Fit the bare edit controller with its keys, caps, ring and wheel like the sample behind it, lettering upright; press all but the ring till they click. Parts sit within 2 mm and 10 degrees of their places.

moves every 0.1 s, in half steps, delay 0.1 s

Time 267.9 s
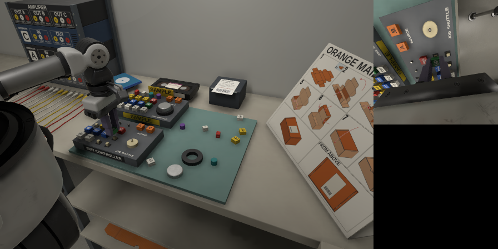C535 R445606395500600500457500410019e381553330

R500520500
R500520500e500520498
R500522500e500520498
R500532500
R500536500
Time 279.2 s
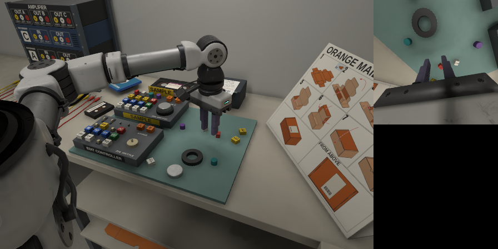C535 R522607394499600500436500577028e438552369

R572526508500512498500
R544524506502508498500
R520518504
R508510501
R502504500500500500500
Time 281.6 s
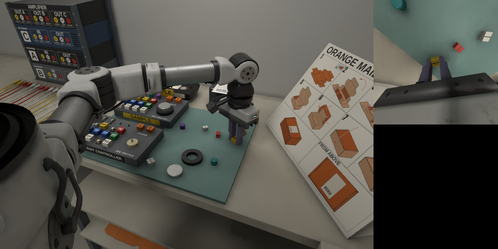C535 R536618396500600500442500582018e448557370

R468458503500478500500
R450456504500454500500
R431460508500428500500
R423468510500410500500
R417474509500402500500e427498482
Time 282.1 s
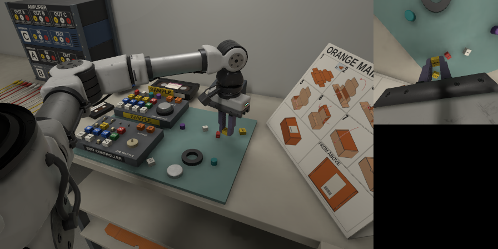C535 R524609397500600500417500556018e436553369

R415478509498402500500
R413482509498402500500
R413486511500400500500
R415488511500400500500
R415490509500400500500
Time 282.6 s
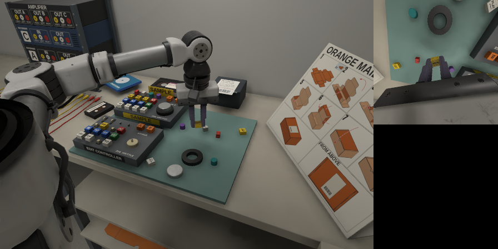C535 R503604399501600501404501473018e418552362

R413492509498400500500
R413492509498400500500
R413494511500402500500e443506463
R413496509500402502500
R413498509500400502500
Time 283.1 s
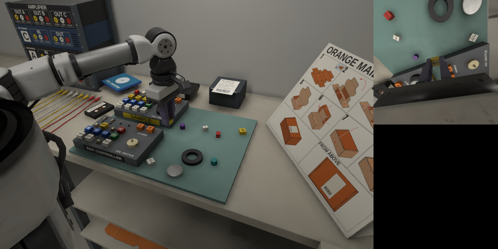C535 R481602402501600501457501410018e402552353

R413498509500400500500
R413500511500400500500
R413502511500402500500
R413502511500402500500
R413504509500402500500
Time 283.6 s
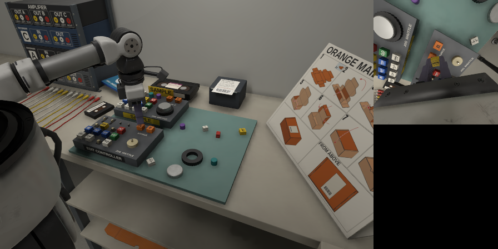C535 R459602404500600500541500409018e391552342

R419506507500410500500
R431510508500422502500e476512472
R449512506500444502500e484514479
R468510503500464500500e487510483
R482506503500484500500
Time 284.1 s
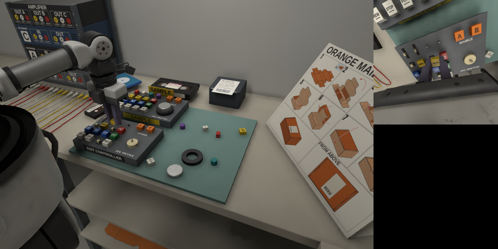C535 R442604406500600500588500453018e385554335

hold
hold
R500500500500500500500
hold
hold
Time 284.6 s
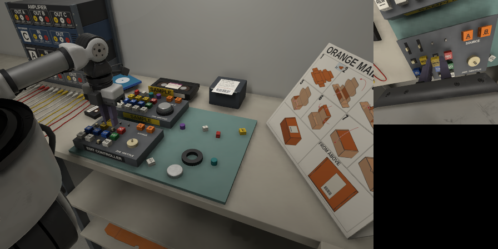C535 R441605406500600500590500457018e385554335

hold
R500510500
R500518500
R500522500
R500518500
R500520500
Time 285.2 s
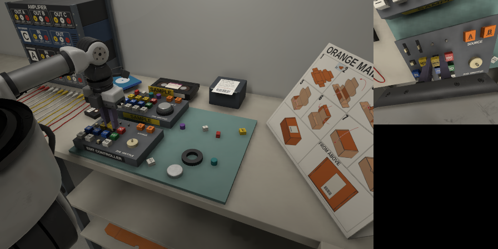C535 R441608406500600500590500457018e385556335

R500522500
R500528500
R500530500
hold
R500532500
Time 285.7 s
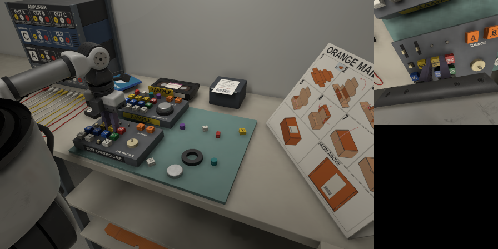C535 R441610406500600501590500457018e385557335

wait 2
R500516500
R500504500498500500510
R500502500500500500505
hold
R500502500500500500500
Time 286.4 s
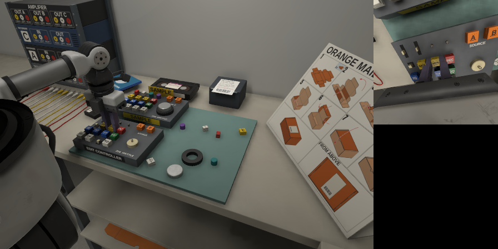C535 R441610406500600500590500457022e384557335

R500496500
R502478500
R510462501500500500505
R546466500500496500500
R586480499500490500500
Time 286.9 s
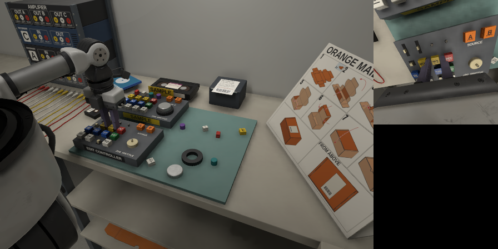C535 R442605407500600500590500457023e386554337

R616494500500486500500
R626496500500484500500
R628500501500482500500e571502566
R628500501500480500500e579508565
R630504501500480500500e583506561
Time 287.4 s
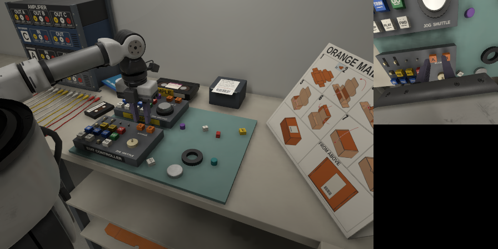C535 R471604406500600500595500469028e402553352

R630502501500482500500
R630506501500482500500
R630504501502480498500
R630508501502480498500
R628510501500482500500
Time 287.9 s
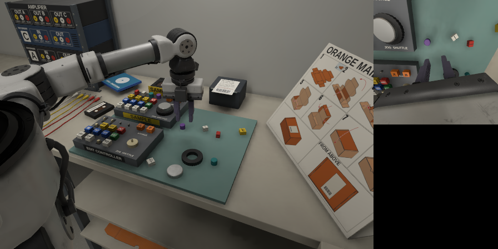C535 R504605406500600500599500486028e426553366

R628514501500482500500
R627516498500482498500
R616520500502484498500
R600522500500486500500
R572524500500488500500
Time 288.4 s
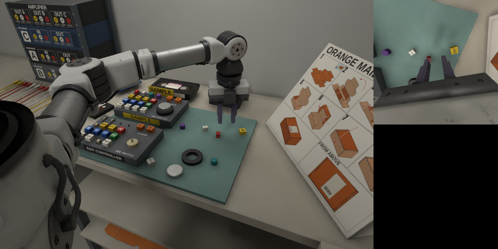C535 R535608406500600500600500501028e454553371

R544522500
R520516500
R508510501
hold
hold
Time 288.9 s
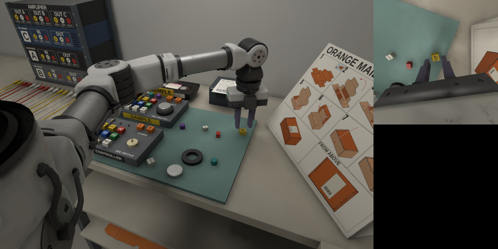C535 R543613406500600500600500505028e460555371

hold
hold
hold
R500512500
R500522500
R500526500
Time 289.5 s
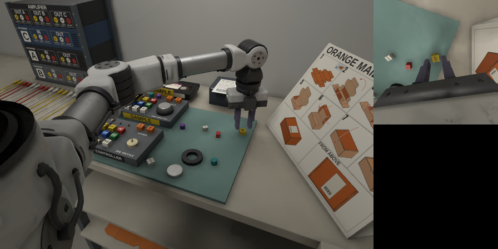C535 R543615406500600500600500505028e459556371

R500522500
R498516500
R498510500500498500471
R500504500
hold
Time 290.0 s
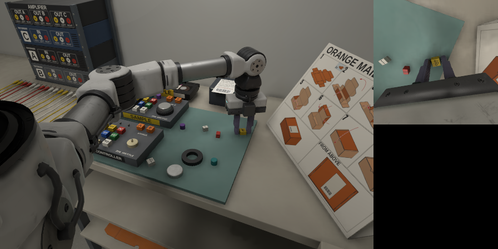C535 R543618406500600500600500506020e459558371

R502500500
hold
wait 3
R490482501e490496501
R474464502500504500500e476488502
R444452503500516500500e442482499
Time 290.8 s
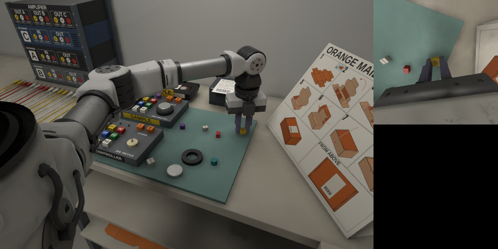C535 R541615406500600500600500505019e457557371

R415452505500532500500e420480497
R391460507500550500500
R379468506500562500500
R373472508500568500500
R371478507500570502500
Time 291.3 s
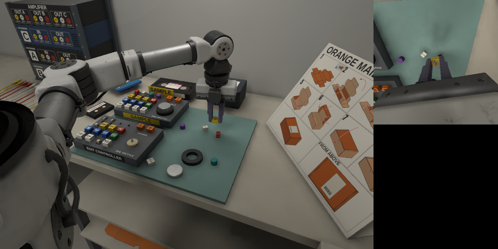C535 R515606408501600501593499463019e433553368

R371484507500570502500
R371488507498570502500
R371490507498570500500
R371490507500570500500
R371494509500570500500e420504449
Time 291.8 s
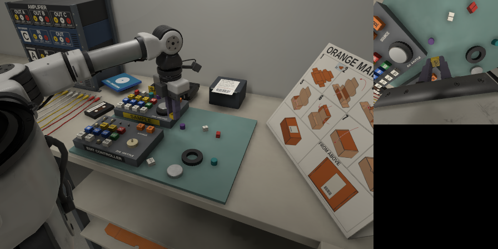C535 R483602410501600500555500417019e408551357

R371496509500570502500e428504448
R369498507500570502500e430504444
R369498507500570502500
R371504507500570500500
R373504510500568500500
